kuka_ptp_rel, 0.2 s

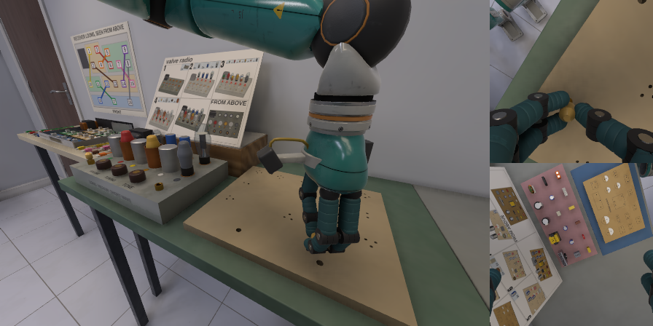R joints -26 111 70 116 -58 106 132, 297 -365 333, 0 1 -100, 0 100 1, 126, tips 0 -75 146, 12 74 147, -12 74 147. L joints 92 61 -88 124 -98 73 136, 369 148 47, 1 0 -100, 61 79 1, 4, tips 0 10 145, 12 -10 146, -12 -11 147. Torso joints 466. Base. Head 49 23. Camera 169 69 235, 61 69 -39, 75 -66 0

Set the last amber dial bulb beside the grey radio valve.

R: PTP_REL {A1 -0.24, A2 0.08, A3 -0.25, A4 -0.05, A5 -0.10, A6 -0.25, A7 -0.17}
L: PTP_REL {A1 0.79, A2 8.03, A3 0.13, A4 5.27, A5 2.05, A6 -0.09, A7 4.60}
L: GRIP(0.0)
SET_torso({t1 0.8})
